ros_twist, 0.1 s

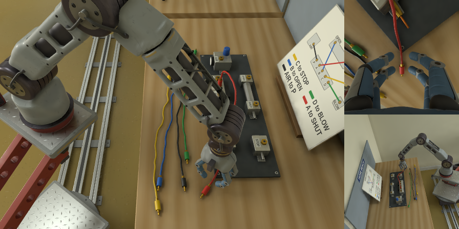R 410 -577 48, 0 -1 -100, -2 -100 1, 32, tips 19 -23 147, 18 24 147, -18 23 146, -18 -23 146. Base. Camera 18 -694 828, 51 36 -78, 58 -82 0

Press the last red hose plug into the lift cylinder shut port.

twist: {linear: {x: -0.002, y: 0.002, z: 0.006}, angular: {x: 0.00, y: 0.00, z: 0.00}}
gripper: {position: 0.031}
thumb: {thumb_x: 0.000, thumb_y: 0.000, thumb_z: 0.000}
index: {index_x: 0.000, index_y: 0.000, index_z: 0.000}
middle: {middle_x: 0.000, middle_y: 0.000, middle_z: 0.000}
ring: {ring_x: 0.000, ring_y: 0.000, ring_z: 0.000}
cmd_vel: {linear: {x: 0.000, y: 0.000}, angular: {z: 0.00}}
